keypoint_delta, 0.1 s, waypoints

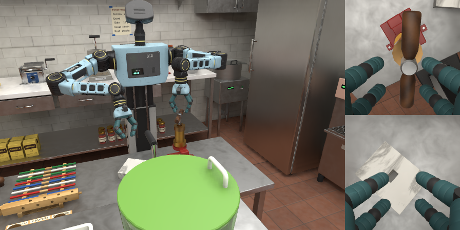R -221 528 1034, 24 86 -44, -89 1 -46, 29, tips 18 -23 131, 19 23 131, -19 23 131, -19 -23 131. L 37 445 1143, 1 100 -5, -98 2 18, 41, tips 19 29 131, 19 -29 131, -19 -29 131, -19 29 131. Base. Camera 733, -1 38 92, 100 1 0

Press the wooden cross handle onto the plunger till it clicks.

R500500501504499502496499498i500500500m500499500r500500500 L572480556521490415531479446t499501500i500499500m500500500r500500500 B500500500
